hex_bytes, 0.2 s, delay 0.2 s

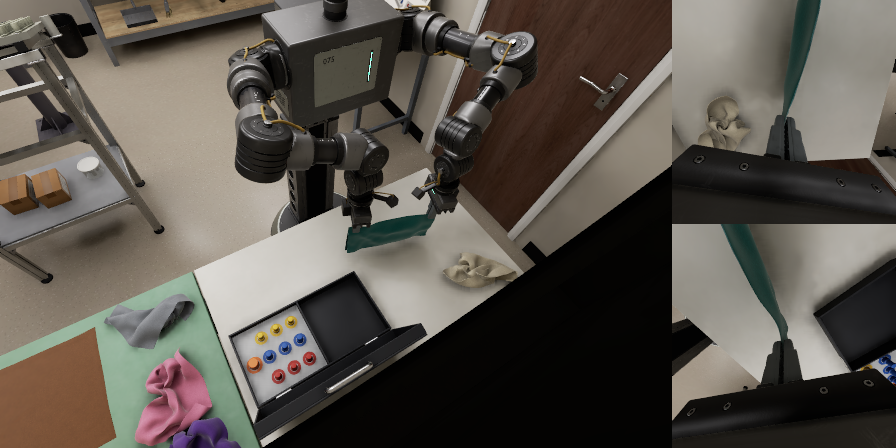R 95 838 536, 0 100 -5, 12 -5 -99, 2. L 324 838 591, 0 100 -3, -19 3 98, 2. Base. Camera 1835, 4 84 55, 100 -5 0

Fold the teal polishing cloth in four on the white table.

7DF85E8087D37F98A8FFF8286A98148388108DEFFF800800800
